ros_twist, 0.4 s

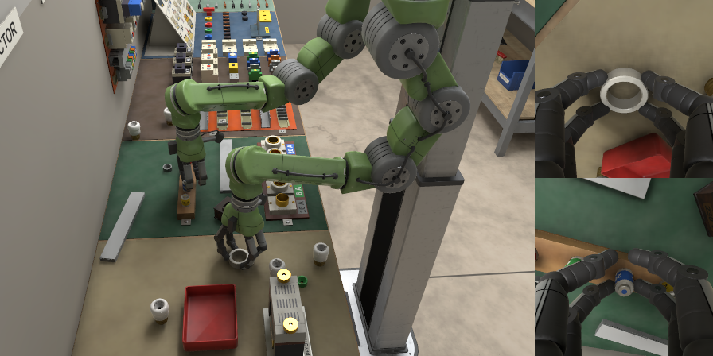R 492 -10 51, 0 0 -100, -30 95 0, 9, tips 18 -13 145, 18 12 145, -18 17 146, -18 -16 146. L 378 235 18, 10 12 -99, -79 62 0, 31, tips 19 23 146, 18 -24 146, -18 -22 146, -18 24 146. Base. Camera 392 1032 927, -7 -76 -64, -100 8 2

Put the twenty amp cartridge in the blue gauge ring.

right_twist: {linear: {x: -0.053, y: -0.037, z: 0.114}, angular: {x: 0.00, y: 0.00, z: -0.12}}
right_gripper: {position: 0.015}
right_thumb: {thumb_x: 0.000, thumb_y: -0.019, thumb_z: 0.008}
right_index: {index_x: 0.000, index_y: 0.026, index_z: 0.012}
right_middle: {middle_x: 0.000, middle_y: 0.026, middle_z: 0.013}
right_ring: {ring_x: 0.000, ring_y: -0.026, ring_z: 0.011}
left_twist: {linear: {x: -0.007, y: -0.012, z: 0.067}, angular: {x: 0.00, y: 0.01, z: 0.13}}
left_gripper: {position: 0.016}
left_thumb: {thumb_x: 0.000, thumb_y: 0.000, thumb_z: 0.000}
left_index: {index_x: 0.000, index_y: 0.000, index_z: 0.000}
left_middle: {middle_x: 0.000, middle_y: -0.003, middle_z: 0.001}
left_ring: {ring_x: 0.000, ring_y: 0.000, ring_z: 0.000}
cmd_vel: {linear: {x: 0.000, y: 0.000}, angular: {z: 0.000}}
